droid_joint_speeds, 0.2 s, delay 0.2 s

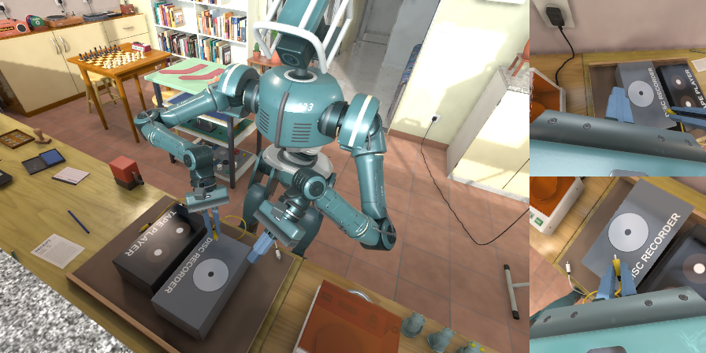R joints 71 38 -76 116 -115 70 28, 456 -36 160, 32 40 -86, 76 -65 -2, 11. L joints 40 28 -31 124 -147 94 29, 510 124 233, 69 -26 -68, -35 -94 1, 0. Torso joints 381. Base. Camera 801 280 767, -68 -33 -66, -48 88 5

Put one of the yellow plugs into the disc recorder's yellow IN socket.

[-0.16, 0.63, 0.20, -0.31, 1.02, -0.25, -1.80, 1.00, 0.61, -0.38, -0.93, -0.59, -0.13, 0.04, 0.95, 1.00, 0.000, 0.000, 0.000, 0.00]
